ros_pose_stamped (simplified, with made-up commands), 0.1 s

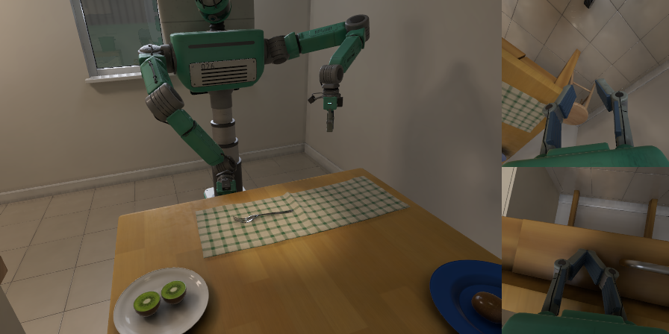R 559 -135 29, 84 -19 -50, 22 97 0, 0. L 402 363 238, 9 0 -100, -80 60 -7, 33. Base. Camera 1482 -343 675, -86 28 -44, 33 94 -4
right_pose: {position: {x: 0.5588, y: -0.1350, z: 0.0294}, orientation: {x: 0.098, y: 0.861, z: -0.054, w: 0.496}}
right_gripper: {position: 0.0000}
left_pose: {position: {x: 0.4024, y: 0.3628, z: 0.2384}, orientation: {x: -0.446, y: 0.894, z: -0.021, w: 0.040}}
left_gripper: {position: 0.0329}
base: {forward: 0.0000, left: 0.0000, turn_left: 0.000}

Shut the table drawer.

right_pose: {position: {x: 0.5665, y: -0.1348, z: 0.0289}, orientation: {x: 0.098, y: 0.861, z: -0.054, w: 0.496}}
right_gripper: {position: 0.0004}
left_pose: {position: {x: 0.4032, y: 0.3629, z: 0.2379}, orientation: {x: -0.446, y: 0.894, z: -0.020, w: 0.040}}
base: {forward: -0.0001, left: -0.0001, turn_left: 0.000}
